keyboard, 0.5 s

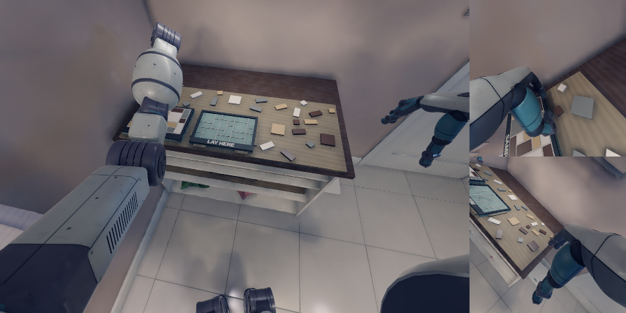R 452 370 302, 0 100 0, -16 0 99, 119, tips 21 -14 152, 30 130 154, 6 130 155. L -344 521 712, 0 100 0, 98 0 -18, 21, tips 24 -29 133, 25 -86 135, 8 -54 93. Base. Camera 615, 0 84 55, 100 0 0

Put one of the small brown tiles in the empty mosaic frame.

L> a10 f48 w7 q10 x1
